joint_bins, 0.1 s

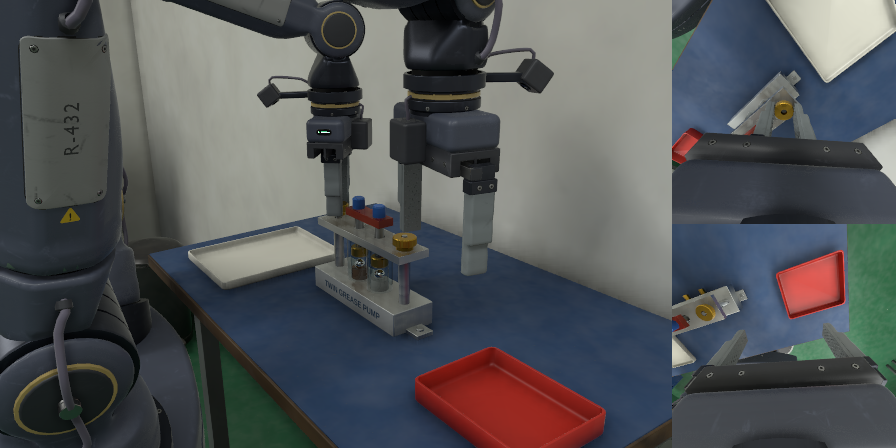R joints -10 9 6 98 -21 79 21, 401 -195 162, 0 0 -100, 0 -100 0, 110. L joints -75 34 -64 100 12 69 154, 398 77 121, 0 0 -100, 57 82 0, 26. Torso joints 380. Base. Camera 130 -674 367, 31 89 -33, 94 -34 -3

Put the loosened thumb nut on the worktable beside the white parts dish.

128 128 128 128 128 128 128 255 123 143 109 128 146 134 137 37 128 128 128 128
